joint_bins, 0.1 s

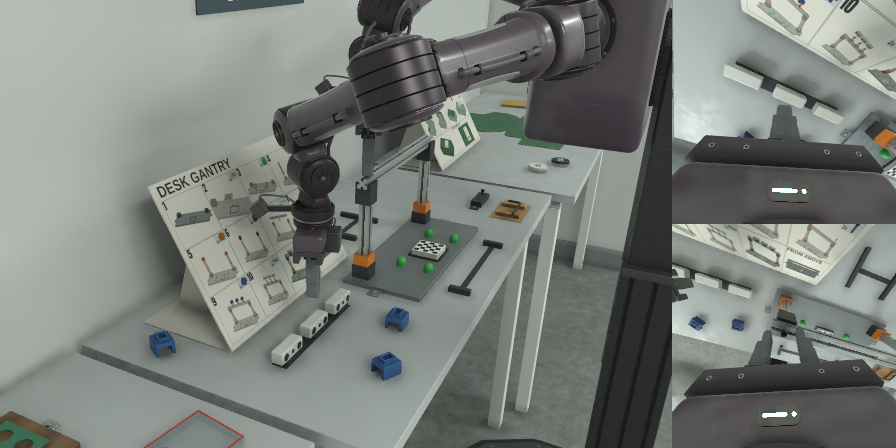R joints 106 -3 -106 90 -73 17 160, 410 91 1022, -1 1 -100, 39 -92 -1, 34. L joints 77 69 -102 108 -68 -11 147, 396 327 873, 0 -1 -100, 34 -94 0, 0. Torso joints 797. Base. Camera -75 1174 1399, 42 -82 -39, -89 -46 2

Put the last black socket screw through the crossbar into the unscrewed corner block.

131 134 129 138 128 129 121 78 128 128 128 128 128 128 128 0 128 128 128 128
